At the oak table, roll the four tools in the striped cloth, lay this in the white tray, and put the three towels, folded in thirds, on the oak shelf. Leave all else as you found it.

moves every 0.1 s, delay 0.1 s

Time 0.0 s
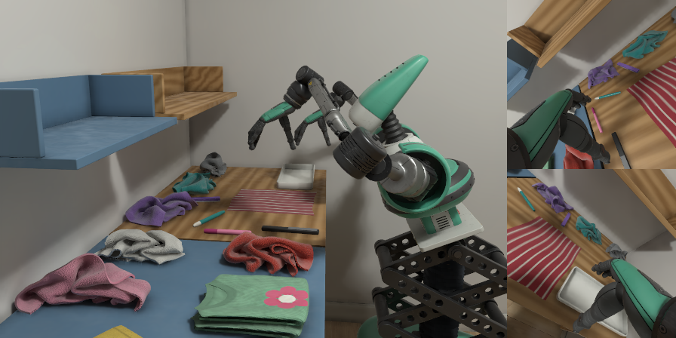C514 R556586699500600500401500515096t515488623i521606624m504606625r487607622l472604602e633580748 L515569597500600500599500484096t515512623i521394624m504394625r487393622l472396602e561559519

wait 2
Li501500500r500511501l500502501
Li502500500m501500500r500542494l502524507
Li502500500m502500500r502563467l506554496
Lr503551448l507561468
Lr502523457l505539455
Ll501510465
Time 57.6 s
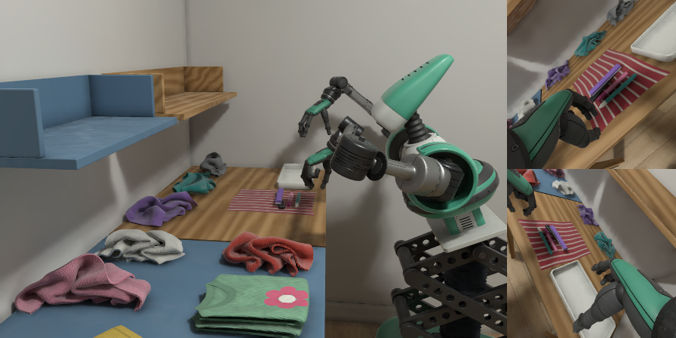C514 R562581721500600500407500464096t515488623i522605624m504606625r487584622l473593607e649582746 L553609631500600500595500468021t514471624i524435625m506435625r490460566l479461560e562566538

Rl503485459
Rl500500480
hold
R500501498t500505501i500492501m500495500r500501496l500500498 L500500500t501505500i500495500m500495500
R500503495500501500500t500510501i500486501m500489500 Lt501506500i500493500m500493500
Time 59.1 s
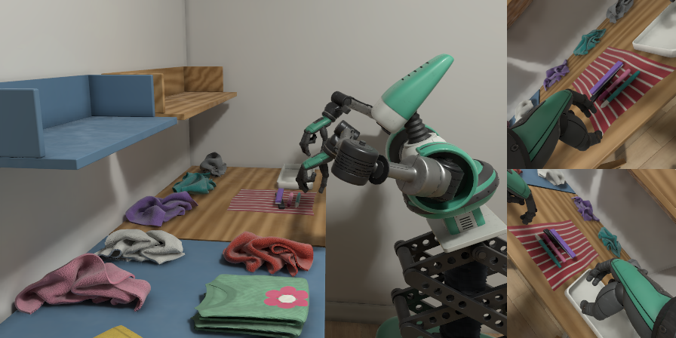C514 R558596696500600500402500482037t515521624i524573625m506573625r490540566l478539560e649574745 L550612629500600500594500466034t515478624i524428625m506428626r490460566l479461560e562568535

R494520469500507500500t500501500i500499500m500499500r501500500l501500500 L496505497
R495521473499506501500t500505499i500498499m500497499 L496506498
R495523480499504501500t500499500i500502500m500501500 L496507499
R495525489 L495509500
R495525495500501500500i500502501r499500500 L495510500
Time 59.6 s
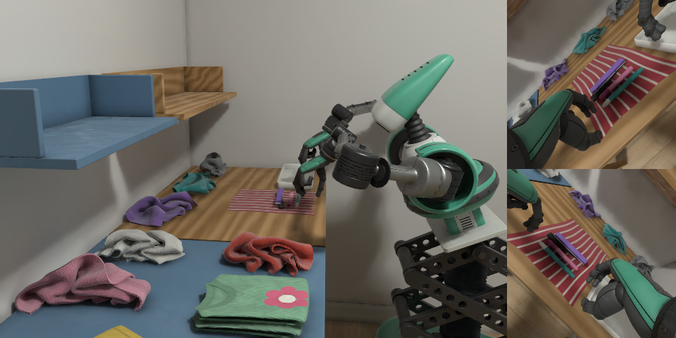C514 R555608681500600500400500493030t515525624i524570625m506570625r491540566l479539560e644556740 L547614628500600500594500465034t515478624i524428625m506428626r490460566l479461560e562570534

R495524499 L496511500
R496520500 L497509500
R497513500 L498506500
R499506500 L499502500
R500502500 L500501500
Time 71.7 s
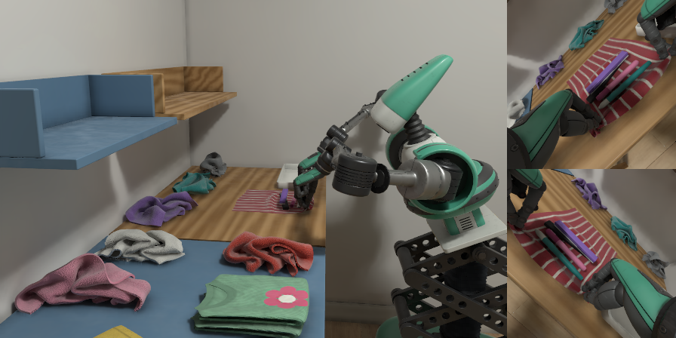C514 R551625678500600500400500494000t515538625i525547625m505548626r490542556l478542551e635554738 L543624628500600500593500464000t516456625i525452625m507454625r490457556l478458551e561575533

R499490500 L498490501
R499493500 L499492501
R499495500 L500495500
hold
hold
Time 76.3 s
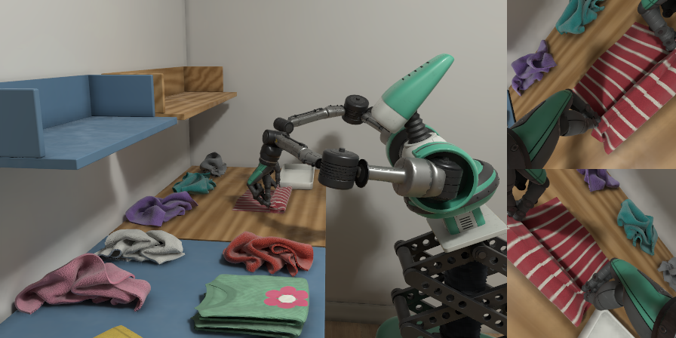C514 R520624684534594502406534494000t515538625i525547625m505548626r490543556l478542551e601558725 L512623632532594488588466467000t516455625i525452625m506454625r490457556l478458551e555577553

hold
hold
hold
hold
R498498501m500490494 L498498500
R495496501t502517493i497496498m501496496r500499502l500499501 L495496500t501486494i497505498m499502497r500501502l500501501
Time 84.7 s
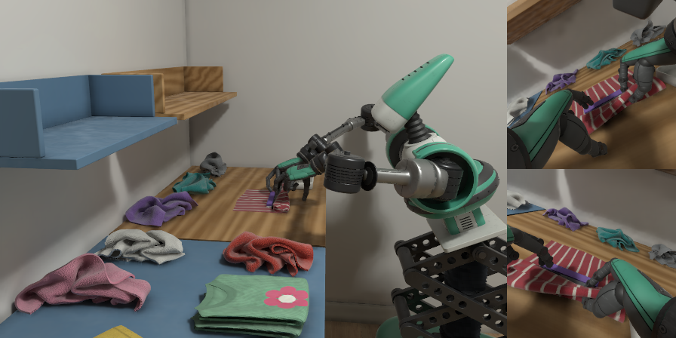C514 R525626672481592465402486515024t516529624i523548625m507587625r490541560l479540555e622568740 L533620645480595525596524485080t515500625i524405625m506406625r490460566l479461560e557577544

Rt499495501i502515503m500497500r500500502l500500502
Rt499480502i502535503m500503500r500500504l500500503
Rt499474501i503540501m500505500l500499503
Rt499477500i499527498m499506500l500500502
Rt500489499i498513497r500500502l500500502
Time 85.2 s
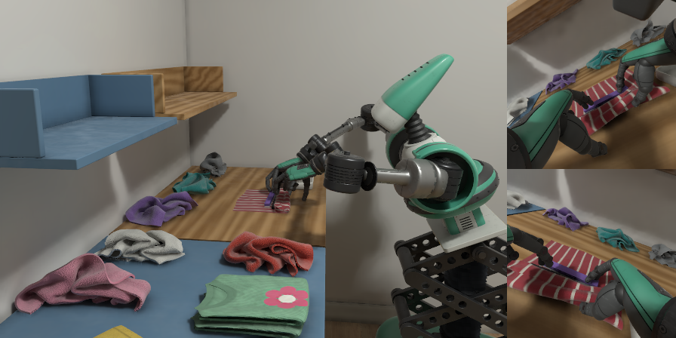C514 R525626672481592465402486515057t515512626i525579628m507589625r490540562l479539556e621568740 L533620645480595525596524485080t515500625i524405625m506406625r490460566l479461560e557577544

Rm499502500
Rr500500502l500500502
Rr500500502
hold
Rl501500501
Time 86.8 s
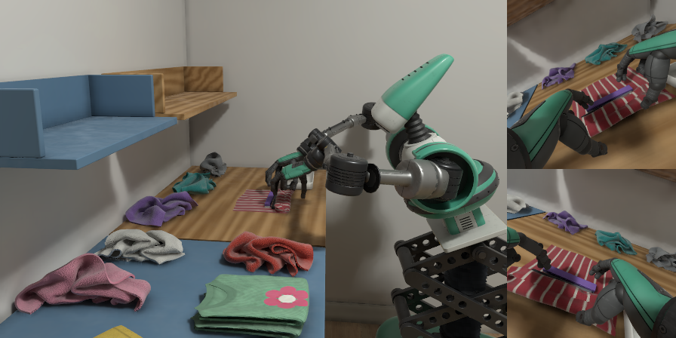C514 R525620672482592465402487515076t515501625i523592625m506592625r490540566l479539560e623566740 L531618643492596526598512485080t515500625i524405625m506406625r490460566l479461560e558577540

R503494500502499491500 L494497497499500490500
R503495500502499488500 L494497499499500490500e500495502
R503496500501500487500 L493497499499500489500e499496504
R503496500502500488500 L493496500499500489500
R504497500502499488500 L493497500498500490500
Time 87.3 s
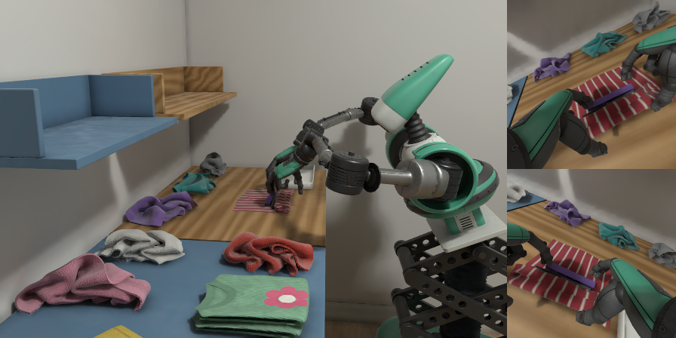C514 R527617672498594467401503515076t515501625i523592625m506592625r490540566l479539560e620560737 L528616642510596525599493485080t515500625i524405625m506406625r490460566l479461560e558576540

R504496500502499488500 L493497500498500491500
R504497500501500488500 L494498499498500491500
R502498500501500491500 L495498499499500492500
R501499500501500494500 L497498500500500495500
hold
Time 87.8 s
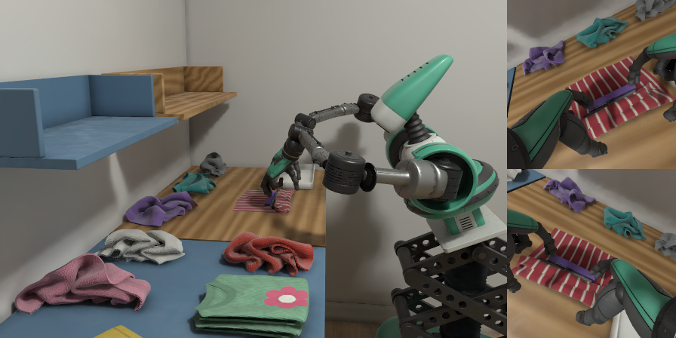C514 R529615672518594470404523515076t515501625i523592625m506592625r490540566l479539560e615557733 L525615641527594522596476485080t515500625i524405625m506406625r490460566l479461560e557577544

R501499500500500499500
hold
hold
hold
R501500500t500504500i500494500m500495500 Lt500497500i500505500m500505500
R501501499501500501500t500510500i500489500m500489500 L502501500t500491500i500510500m500510500
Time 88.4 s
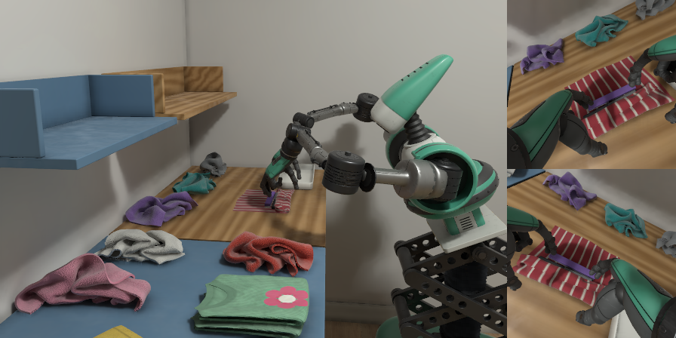C514 R530615672520593470404526515075t515502625i523591625m506592625r490540566l479539560e614556733 L525615641528593522596475485079t515500625i524406625m506406625r490460566l479461560e557577544

R502502498501500502500t500511500i500488500m500488500 L504502501499500502500t500490500i500511500m500512500
R504503496502499502500t500511500i500488500m500488500 L506502501499500503500t500491500i500511500m500512500
R505503496502499503500t500510500i500490500m500489500 L507502502499500504500t500491500i500512500m500512500
R505503495502500504500t500510500i500495500m500495500 L508503502499500504500t500491500i500511500m500507500
R504504496502500504500t500502500i500496500m500495500 L507503503499500504500t500491500i500505500m500506500
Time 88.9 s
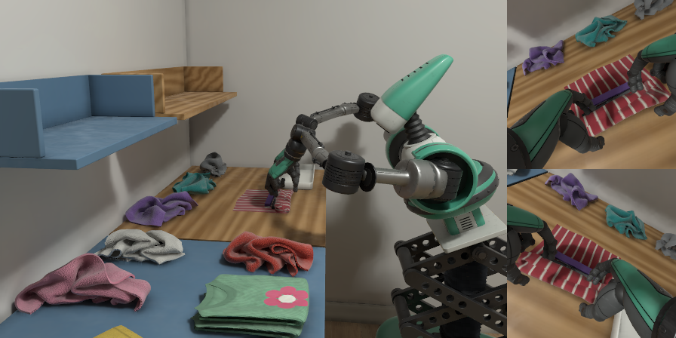C514 R531617671517595473403521514042t515517625i523574625m506574625r490540566l479539560e615556733 L527616642524595521597479485048t515487625i524424626m506424626r490460566l479461560e557577544

R503505497502500503500t500503500 L506504502499501503500t500501500m500502500
R502507498 L504506501t500496499i500504499m500506499r500500499l500500499
R502507498501500501500t500508499i500496500m500497499r500500498l500500498 L503507500500500501500i500502500m500502500r499500500l500499500
R501508499t500502500i500499500m500499500r499500500l500499500 L501508500t500495499m500502499
R500508500i500501500m500501500r500500501 L500508500t501492499i500503500m500503499r500499498l500500499
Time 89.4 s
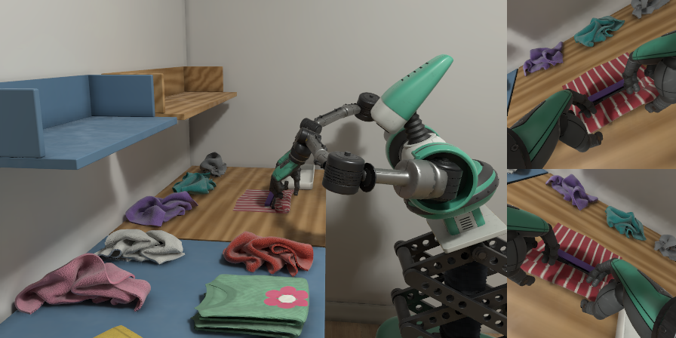C514 R532620670513596475403517515033t515522625i523570625m506571625r490540565l479539559e615556733 L530619643521596520597482485035t515480624i523429625m506430625r490460566l479461559e557577544

R500508500l500500501 L500508500t500500501i500501500m500499500r501500500l500501500
R500506500 L501506500t500500501i500499500
R501504500 L501504500r500500501l500500501
R501502500 L500502500
Lm500498501
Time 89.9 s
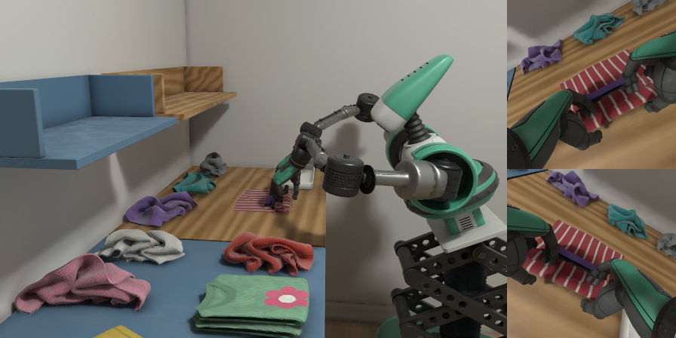C514 R532623670513596476403517515033t515523625i523571625m506571625r490540566l479539560e614557733 L530622643520596520597483485033t515478625i524429625m506431624r490460566l479461559e557579544

Rm501501501 Lm500497502
hold
Lm500496502
Lm500495502
hold
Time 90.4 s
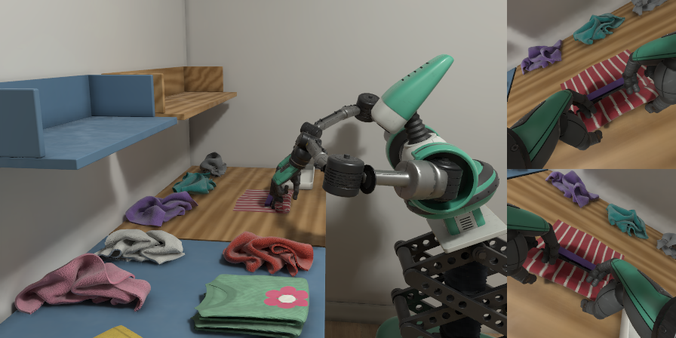C514 R533624670513596476403517515033t515523625i523571625m507570625r490540566l479539560e614557733 L530622643520596520597483485032t515477625i524429625m506431625r490460566l478461560e557579544

R499501500m500502501 Lm500494502
R498501500 L499502500
R497501500m499503501 L497502500m500494502
R495501501 L495502501m500494502e500497502
R494501501 L493502501m500493502
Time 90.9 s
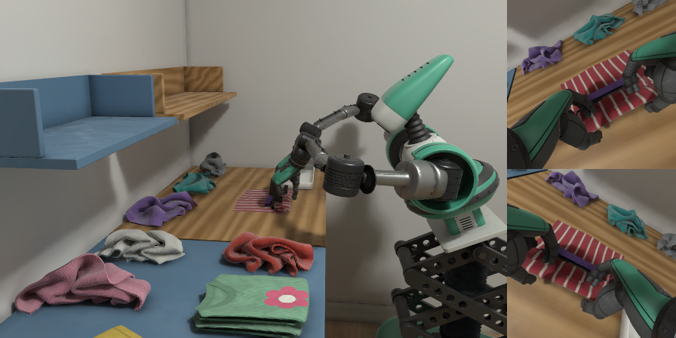C514 R532624670513596476403517515033t515523625i523571625m506570625r490540566l479539560e614557733 L529622643520596520597483485033t515477625i524429625m506430625r490460566l478461560e557579544

R493501501m500504501 L492502501
R493501501 L492503501
R493501501 L493503501m500493502
R493500501m500501501 L493503501
R493500501 L493504501
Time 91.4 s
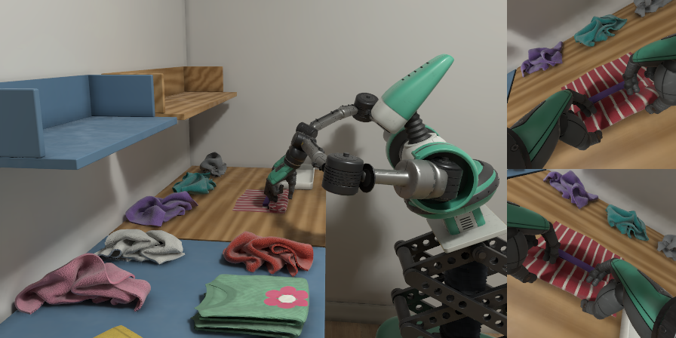C514 R529624670513596476403517515034t515523625i523571625m506572625r490540566l479539560e612556732 L525622643520596520597483485034t515477625i524429625m506427625r490460566l478461560e556578545

R494500501 L494503501
R495500501 L495502501
R496501501 L496502500
R497501500m501501500 L497502500m500496501
Lm500497501
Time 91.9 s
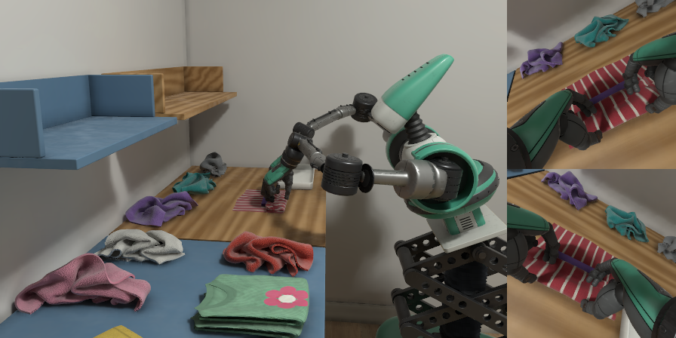C514 R526624671513596476403517515034t515523625i523571625m506571626r490540566l479539560e610556731 L522622644520596520597483485034t515477625i524429625m506427626r490460566l478461560e556579546

hold
R500500500m500502500 L500502500
hold
R500498501 L499500500m500497501
R499496501 L499498499m500498501
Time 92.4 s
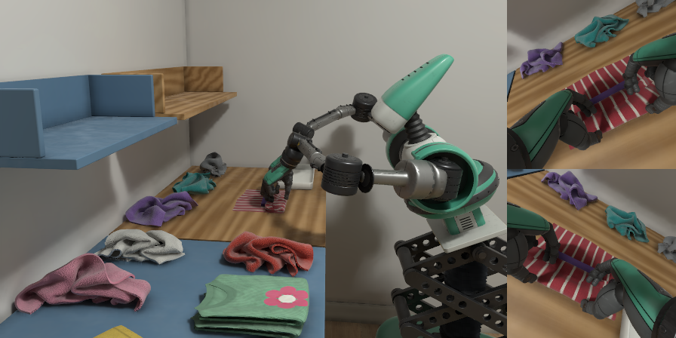C514 R526624671513596476403517515034t515523625i523571625m507572625r490540566l479539560e610556730 L522622644520596520597483485034t515477625i524429625m506428625r490460566l478461560e556579546

R498494502500499501500 L497495498500501501500
R497492502501497502500m500499500 L496493498499503502500
R495494503502494504500e501504503 L494494499499506505500m500502500
R494497503503492506500 L493497499499508507500m500503499
R494501504504491507500 L492500499498509508500
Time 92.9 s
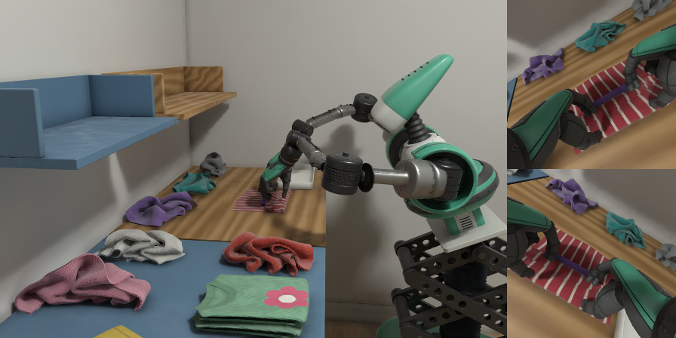C514 R524621672511597478401513509034t515523625i523571625m507572625r490540566l479539560e611556731 L520620643516597518597487479035t515477625i524429625m506427626r490460566l478461560e556578546

R493501503504490508500 L492502499498510508500
R493501503504490508500 L492501499498510509500
R494502503504490507500 L493501499499510508500
R496503502503492506500 L494503499499508506500
R497505502502495504500 L496506499499505504500
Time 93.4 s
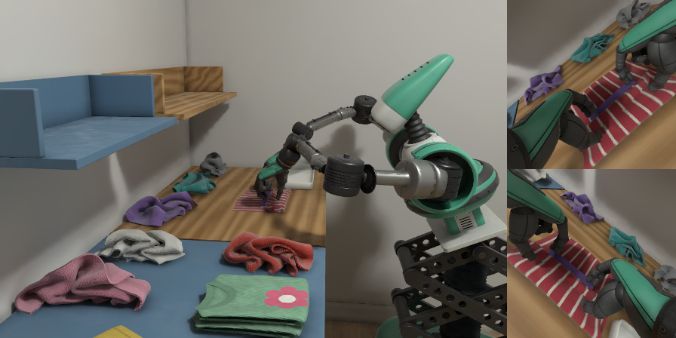C514 R520622674502599486400501494034t515523625i523571625m507572625r490540566l479539560e612559733 L515620642506599513593499464034t515477625i524429625m506429625r490460566l478461560e557579544

R499507501 L499507500
R500508500 L500508500
R500506500 L500506500
R500504500 L501505500
L501505500500500500500t500501500
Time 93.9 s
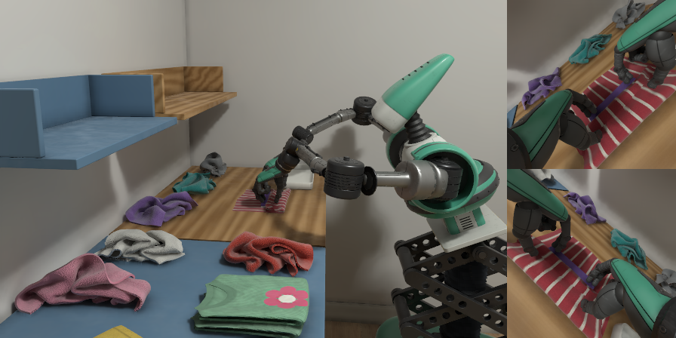C514 R519625674499599488401497489034t515523625i523571625m507572625r490540566l479539560e611560733 L514623642503599512592503460033t515477625i524429625m506429625r490460566l478461560e557580543

L500505500
hold
Lt499501500
hold
Rt500503500i500497500m499497500 Lt499498500i500503500m500503500
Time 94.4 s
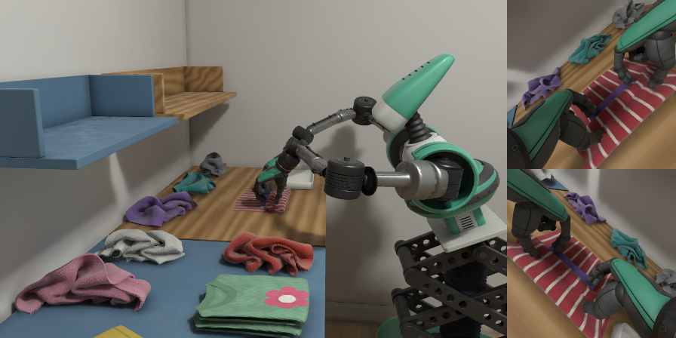C514 R519625675499599488401497489034t515522625i523571625m507572625r490540566l479539560e611560733 L514623642503599512592503460033t516477624i524429625m506429625r490460566l478461560e557581543

Rt500506500i500495500m500495500 L500503500t499496500i500505500m500505500
Ri500495500m500495500 L500502500t499496500i500505500
Rt500505500i500495500m500495500 Lt500496500i500505500m500505500
R500502500t501504500i500495500m500495500 Lt500497500i500505500m500505500
Rt501504500i500495500m500495500 Lt500496500i500505500
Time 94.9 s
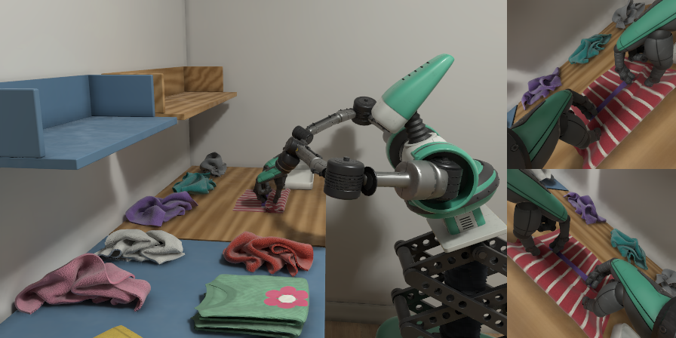C514 R519625675499599488401497489022t514529624i523565625m506565625r490540566l479539560e611560733 L514623642502599512592503460022t515472624i524435626m506435625r490460566l478461560e557581543

Rt501504500i500495500m500495500 Lt500496500i500505500m500504500
Rt500504500i500495500m500495500 L500501500t500496500i500506500m500504501
Rt500503500i500495500m500495500 Lt500496500i500506500m500504501
Rt500504500i500494500m500495500 Lt500496500i500506500m500504501
Rt500504500i500494500m500495500 Lt500496500i500506500m500505500
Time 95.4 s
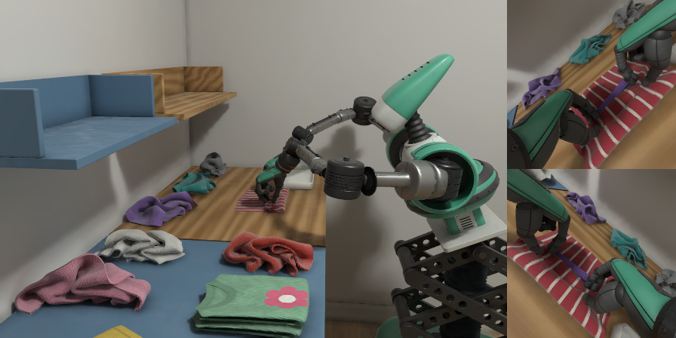C514 R519625675499599488401497489009t515534624i524558626m506558625r490540566l479539560e611560733 L514623642502599512592503460010t515467624i524443626m506441625r490460566l478461560e557581543

Rt500504500i500494500m500495500 Lt500496500i500506499m500505500
Rt500504500i500494499m500495500 Lt500496500i500507499m500505500
Rt500504500i500493498m500494499 Lt500496500m500505500
Rt500505500m500494499 Lt500496500m500505500
Rt500502499i499498499m500498499 Lt500495500m500504500
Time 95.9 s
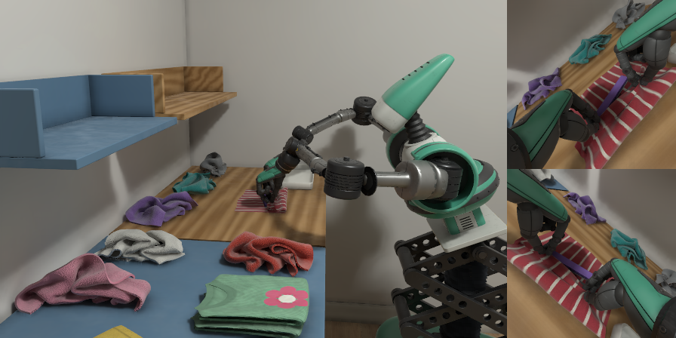C514 R519625674499599487401497489000t515538625i525550625m507551626r490540566l479539560e611560733 L514623642502599512592503460000t515461625i524451625m506449625r490460566l478461560e557581543

Rt501508498i498496499m499496498r500500499l500500499 Lt500494500m500504500
Rt501513496i497494498m499493497r500500497l501500497 Lt500493499
Rt501514496i498493498m499492497 Lt500493499i499502499
Rr500500497l501500497 Lt500493497i499504498m499503498
Ri498493497m499492496r500500497l501500497 Lt500489496i498506498m499505497r500500497l501500498
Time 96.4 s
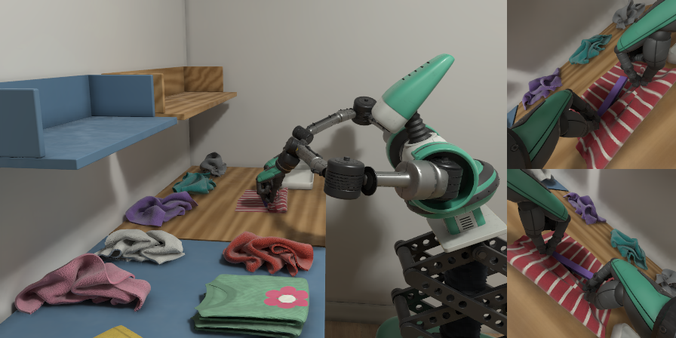C514 R519625674499599487401497489000t515538625i524549625m507551627r490540564l479539557e611560733 L514623642502599512592503460000t515459626i524451625m507451626r490460566l478461560e557580543

Rt502514495 Lt501487495i497507498m499506497
Rr499500497l500500498 Lr500500497l501500497
Rr499500497l500500498 Lr500500497l501500497
Rl500500498 Lr500500497
Rr500501497l500501498 Lr500500497l500500498
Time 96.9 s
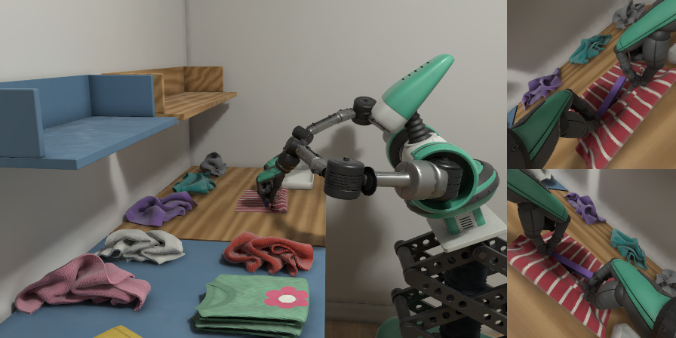C514 R519625674498599487401497489000t515538625i525549625m507551626r490540559l479539553e611560733 L514623642502599512592503460000t515457625i524451625m506452625r490460562l479461556e557580543

Lr500500497l500500498
Rl500501499 Ll500500498
R501501500t502520492i496491496m498489494r500502499l500501499 L501501500t502483493i497510496m499508496r500499498l500499498
R501500500t503524490i496489495m498487493 L501500499t502478490i496512495m499510494
R503497500t503525490i496488495l500501500 L502496499r499499498l500499499e501494499
R504492500l500501500 L504492499r499499498l500499499
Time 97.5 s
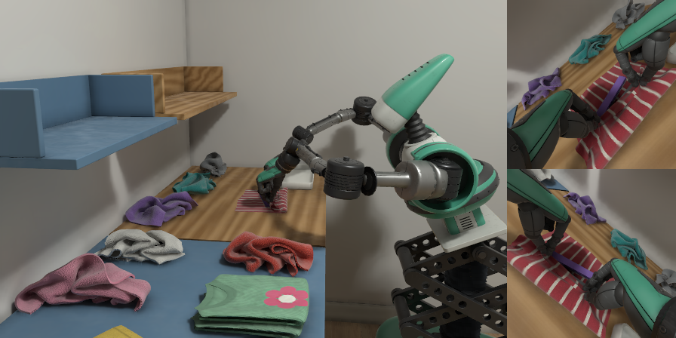C514 R519625674499599487401497489000t514539625i524549625m505550626r490542556l478541551e612560733 L514623642502599512592503460000t515456624i523451625m505453625r491459558l479460553e557580543

R506487499 L506488499
R507485498 L507486499t504483493i499511495m502506497r500499499l500499499
R508485498 L507487499t504481492i498513495m502507496r500498499l500499499
R509487499500500501500 L509488499500500501500
R511490499 L511490499501500501500t501498499i500499500m502497500r500500501l501500501
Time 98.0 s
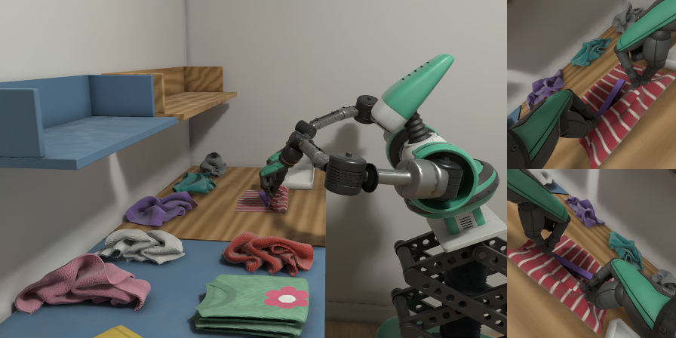C514 R522619674498599488401497489000t514539625i525547625m505550626r490543556l478542551e615558734 L517618642502599512592503460000t514455624i523453625m504455624r490458556l478458551e558577542

R513492498500500501500 L513492498501500502500t501498499r500501504l501501503
R515494498500500502500 L514493498501500502500t501496498i500503498m501499499r500502505l501502504
R515494498500500503500 L516494498501500502500t500492497i498506497m500503498r500499499l500500499
R515495498 L515494498t500498499i499503499m500499500r500499497
R514495498500500502500 L514495498501500502500t500499500r500499498l500499498
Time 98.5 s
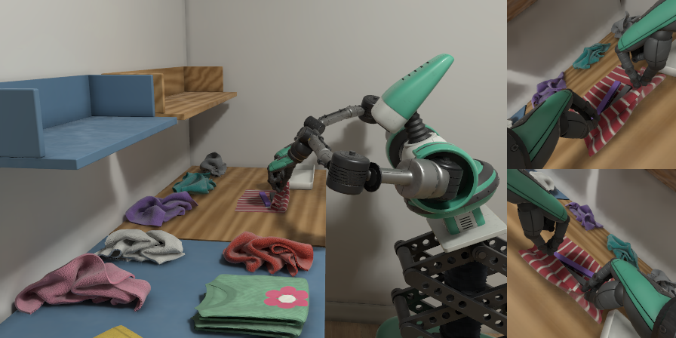C514 R529615673495599487401494489000t514539625i525547625m505550626r490543556l478542551e621559737 L524614641499599514591506460000t516454623i524448625m506452624r490458559l479460554e559576539

R511496498 L511496498t500500499i499503499r500501501l501500501e503494494
R507497499 L508497499i499503499r500501502l501501502e502495497
R504498499e503504503 L504498499m499499501r500501502l500501502
Lt501500499r500500502
R501501500500500500500 Ll500500501
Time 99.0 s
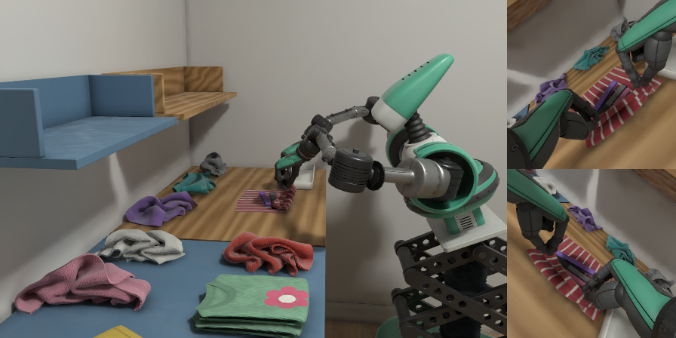C514 R534613672493599487401491489000t514539625i525547625m505550626r490543556l478542551e625560739 L529612640497599515591509460000t516455623i525448626m505451624r490459559l479460553e560574537

hold
Lt501499500i500502500
hold
hold
hold
